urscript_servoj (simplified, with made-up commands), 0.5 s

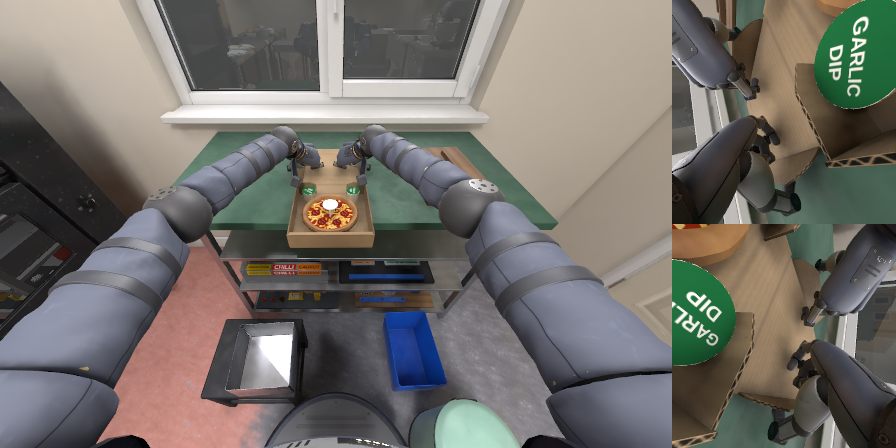R joints 85 2 -87 28 82 -40 -56, 822 -63 11, 56 -33 -76, 37 92 -12, 34, tips 14 12 108, 16 77 108, 7 44 74, -10 40 66, -21 39 59. L joints 82 9 -80 36 67 -43 -51, 821 119 9, 56 41 -72, -42 89 19, 31, tips 16 -16 107, 16 -80 108, 6 -44 75, -10 -40 66, -22 -39 59. Torso joints 579. Base. Head 0 46. Camera 129 1 442, 70 0 -72, 0 -100 0
right: servoj([1.4777, 0.0355, -1.5196, 0.4912, 1.4258, -0.6904, -0.9831])
right: rq_move(166)
right: set_thumb([0.014, 0.012, 0.108])
right: set_index([0.016, 0.077, 0.108])
right: set_middle([0.007, 0.044, 0.074])
right: set_ring([-0.010, 0.040, 0.066])
right: set_little([-0.021, 0.039, 0.059])
left: servoj([1.4360, 0.1529, -1.4033, 0.6320, 1.1765, -0.7572, -0.8930])
left: rq_move(174)
left: set_thumb([0.016, -0.016, 0.107])
left: set_index([0.016, -0.080, 0.108])
left: set_middle([0.006, -0.044, 0.075])
left: set_ring([-0.010, -0.040, 0.066])
left: set_little([-0.022, -0.039, 0.059])
set_torso([0.579])
set_base([0.000, 0.000, 0.0000])
set_head([-0.0002, 0.7999])

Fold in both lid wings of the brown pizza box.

right: servoj([1.4743, -0.0171, -1.5456, 0.4132, 1.3937, -0.7057, -1.0149])
right: rq_move(178)
right: set_thumb([0.017, 0.015, 0.106])
right: set_index([0.016, 0.078, 0.108])
left: servoj([1.4320, 0.1207, -1.4052, 0.5787, 1.1856, -0.7601, -0.9194])
left: rq_move(171)
left: set_thumb([0.015, -0.015, 0.105])
left: set_index([0.016, -0.083, 0.110])
left: set_ring([-0.010, -0.040, 0.067])
left: set_little([-0.021, -0.039, 0.059])
set_base([0.000, 0.000, 0.0001])
